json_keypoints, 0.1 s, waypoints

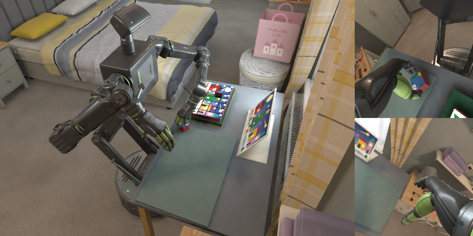R 352 -410 1176, 0 0 -100, 100 0 0, 96, tips 15 -12 123, 21 106 124, 4 106 125, -13 107 122, -28 104 102. L 275 52 823, 0 0 -100, 51 86 0, 55, tips 15 -12 125, 24 -82 125, 6 -82 125, -10 -40 66, -21 -39 60. Base. Camera 692 -1000 1909, -29 67 -68, 93 36 -4
{"right": {"points": [351.3, -409.7, 1296.5, 293.7, -410.2, 1176.3, 409.7, -410.2, 1176.7], "thumb": [15.0, -12.0, 123.1], "index": [21.1, 105.7, 124.2], "middle": [4.0, 106.3, 125.3], "ring": [-12.5, 106.7, 121.6], "little": [-28.1, 104.4, 102.2]}, "left": {"points": [275.0, 51.6, 943.3, 294.5, 84.3, 823.5, 255.9, 20.0, 823.1], "thumb": [14.7, -12.1, 124.7], "index": [23.6, -82.0, 125.1], "middle": [5.9, -82.2, 125.1], "ring": [-9.7, -40.1, 65.8], "little": [-21.4, -39.5, 59.6]}, "base": [0.0, 0.0, 0.000]}

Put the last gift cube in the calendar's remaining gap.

{"right": {"points": [351.9, -410.3, 1296.5, 293.7, -410.1, 1176.6, 409.7, -410.1, 1176.5], "thumb": [14.9, -12.0, 123.1]}, "left": {"points": [274.7, 51.7, 936.2, 292.1, 80.6, 816.3, 258.2, 23.8, 816.0], "thumb": [14.7, -16.9, 124.7], "index": [23.6, -77.2, 125.1], "middle": [5.9, -77.4, 125.0], "ring": [-9.7, -39.8, 65.2], "little": [-21.0, -39.5, 59.4]}, "base": [0.0, -0.4, 0.000]}
